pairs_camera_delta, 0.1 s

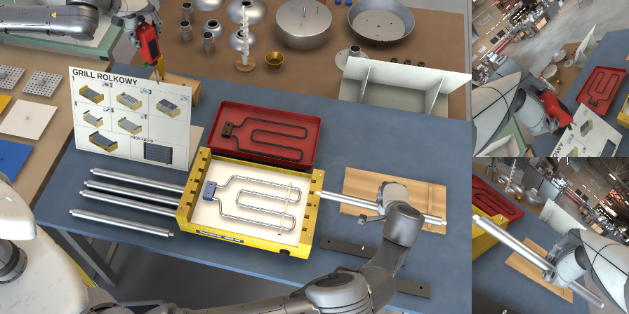R 403 137 1217, 8 42 90, 24 -89 39, 19, tips 16 33 134, 24 68 135, 6 68 135, -11 67 131. L -237 -315 1171, 4 54 84, -66 65 -38, 36, tips 14 -24 134, 26 -75 135, 7 -76 135, -11 -47 60. Base. Camera 1280, -4 -54 -84

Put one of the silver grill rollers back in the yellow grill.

R: position x=-47 y=-22 z=+6 rotation rx=-1.1 ry=-0.4 rz=+0.3 grip=-15 thumb thumb_x=+2 thumb_y=+27 thumb_z=-11 index index_x=-1 index_y=-15 index_z=-5 middle middle_x=+0 middle_y=-8 middle_z=-3 ring ring_x=+0 ring_y=-4 ring_z=-2 | L: position x=+0 y=-1 z=-1 rotation rx=+0.0 ry=+0.0 rz=+0.0 grip=-15 thumb thumb_x=+6 thumb_y=-36 thumb_z=-13 index index_x=-2 index_y=+17 index_z=-5 middle middle_x=+0 middle_y=+19 middle_z=-8 ring ring_x=+0 ring_y=+1 ring_z=+0 | base forward=+0 left=+0 turn_left=+0.0
